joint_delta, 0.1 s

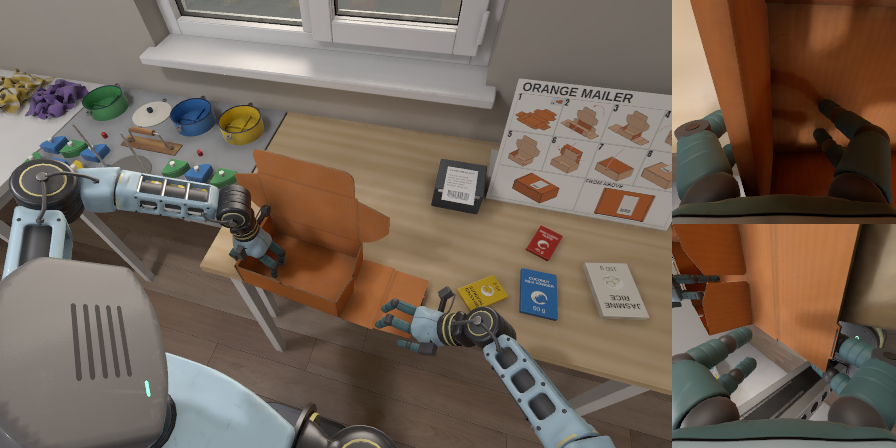R joints 80 91 -107 120 -48 47 -85, 360 -219 24, 8 76 -64, -6 -64 -77, 60, tips 19 -38 120, 19 38 120, -19 38 120, -19 -38 120. L joints 108 34 -123 107 -81 63 -28, 437 120 14, 0 -3 -100, -9 -100 3, 70, tips 19 43 129, 19 -43 129, -19 -43 129, -19 43 129. Torso joints 613. Base. Camera 59 -249 821, 54 23 -81, 30 -95 -7

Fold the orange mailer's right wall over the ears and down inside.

R524517535516533536523499t500500500m500501501r500500500 L494481491492488503515501t500500500i500500500m500500500r500503502 T499 B500500500
